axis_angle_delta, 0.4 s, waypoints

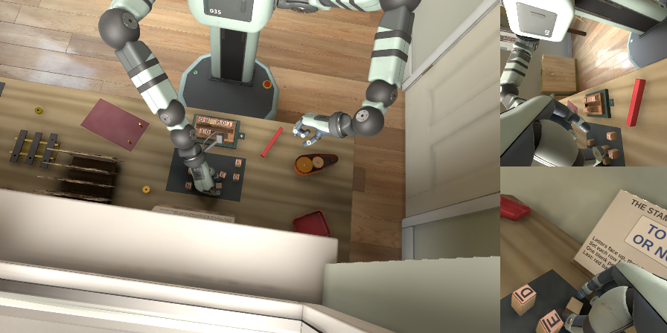R 620 52 25, -5 43 -90, 98 19 4, 14, tips 13 21 104, 13 58 105, 5 36 62, -8 34 55. L 487 262 171, 38 -30 -87, 61 79 0, 13, tips 12 -21 104, 13 -58 105, 6 -36 62, -9 -34 55. Base. Camera 857 101 1026, -30 4 -95, -14 99 8

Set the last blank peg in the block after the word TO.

right position: 0.0 0.0 0.0; gripper: 0.6; thumb: 0.0 0.6 0.0; index: 0.0 -0.7 0.0; middle: 0.0 0.0 0.0; ring: 0.0 0.0 -0.1
left position: 0.0 0.0 0.0; gripper: 1.3; thumb: 0.0 0.0 0.0; index: 0.0 0.0 0.0; middle: 0.0 0.0 0.0; ring: 0.0 0.0 0.0
base: 0.0 0.0 0.0
